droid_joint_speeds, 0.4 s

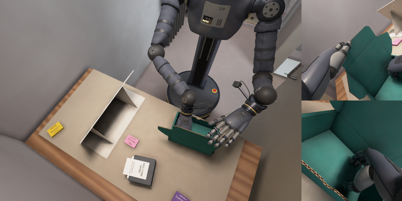R joints 59 3 -75 63 28 -61 52, 632 67 849, 0 1 -100, 97 24 1, 60, tips 15 9 124, 21 84 125, 4 85 125, -13 85 122, -28 87 109. L joints 35 21 -7 101 43 -69 -11, 650 194 1066, 40 -22 -89, -79 42 -45, 30, tips 56 -104 75, 27 -144 96, 4 -153 102, -17 -145 98, -40 -123 85. Torso joints 740. Base. Camera 946 64 1782, -40 -24 -89, -41 91 -7

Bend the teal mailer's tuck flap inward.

[0.00, 0.00, 0.00, -0.01, 0.00, 0.00, 0.00, 0.34, 0.000, 0.000, 0.000, -0.003, 0.000, 0.000, 0.000, 0.000, 0.000, 0.000, 0.000, 0.000, 0.000, 0.000, 0.000, -0.30, 0.07, 0.07, 0.40, -0.02, -0.06, 0.13, 0.69, 0.000, 0.000, 0.000, 0.000, 0.000, 0.000, 0.000, 0.000, 0.000, 0.000, 0.000, 0.000, 0.000, 0.000, 0.000, 0.000, 0.000, 0.000, 0.000]
